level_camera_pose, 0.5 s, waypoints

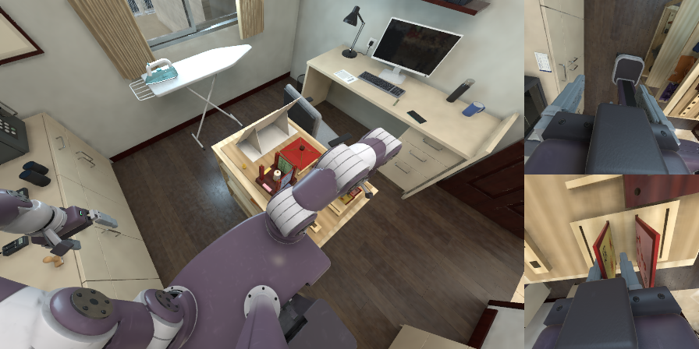R 430 847 380, -1 100 -1, 76 1 65, 30. L -507 547 109, 0 100 0, 79 0 61, 94. Base. Head -38 60. Camera 956, 0 87 50, 100 0 0
R607712345499600499576501565030 L373637277500600500579500561094 B500500500 E500500

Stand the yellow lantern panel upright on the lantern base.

R607710345499600500576501565000 E501500
